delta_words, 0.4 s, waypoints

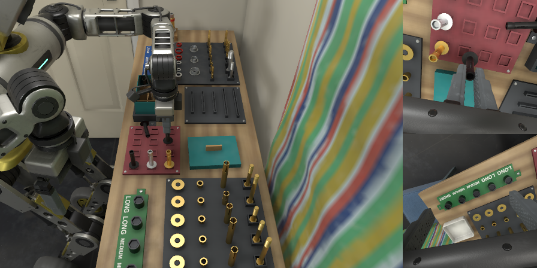R -221 507 352, 0 100 0, 17 0 99, 110. L -76 669 664, 0 100 -1, -4 1 100, 13. Base. Camera 777, 3 72 69, 100 -4 0

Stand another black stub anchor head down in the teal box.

R right 0 L left 59 up 44 away 137 tipaway 0 close 5 B500500500
